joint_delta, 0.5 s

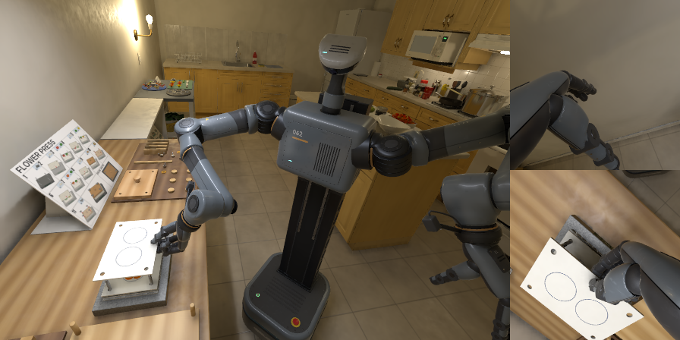R joints 62 56 -74 110 46 -99 -71, 595 -254 992, 65 -69 -32, -32 13 -94, 0, tips 21 55 118, 25 69 127, 6 67 126, -13 40 66. L joints 61 136 -60 130 -97 72 -99, 379 443 1116, -1 0 -100, -50 -87 1, 96, tips 17 13 122, 29 -106 123, 6 -107 125, -18 -107 121. Torso joints 694. Camera 839 223 1548, -72 -45 -53, -57 82 8

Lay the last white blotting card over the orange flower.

R484488483489476518510500t500511494i499490498m500492497r500500500 L500501500500500500500500
